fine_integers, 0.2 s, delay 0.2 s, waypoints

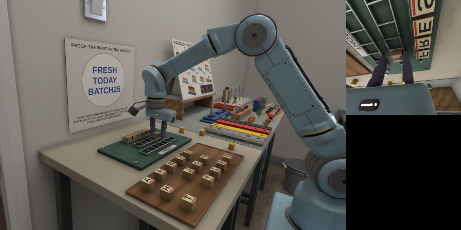R 595 80 40, 0 0 -100, 100 -1 0, 35. Camera 170 663 291, 50 -83 -25, -84 -53 8
59533,7960,3972,22313,22105,-87,3530

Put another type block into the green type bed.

52617,11466,6761,22233,22177,-33,3530
